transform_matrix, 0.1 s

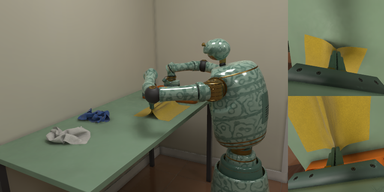R 541 -153 71, 0 -1 -100, 100 1 0, 2. L 531 168 72, -1 1 -100, 100 1 -1, 1. Base. Camera -294 1541 548, 52 -82 -24, -85 -53 -5
right matrix: -0.012 1.000 0.001 0.541 1.000 0.012 -0.009 -0.153 -0.009 0.000 -1.000 0.071; gripper: 0.002
left matrix: -0.008 1.000 -0.007 0.531 1.000 0.008 0.006 0.168 0.006 -0.007 -1.000 0.072; gripper: 0.001
base: 0.000 0.000 0.000

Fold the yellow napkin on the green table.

right matrix: -0.012 1.000 -0.002 0.530 1.000 0.012 -0.010 -0.153 -0.010 -0.002 -1.000 0.093; gripper: 0.000
left matrix: -0.007 1.000 -0.010 0.519 1.000 0.007 0.007 0.168 0.007 -0.010 -1.000 0.094; gripper: 0.000
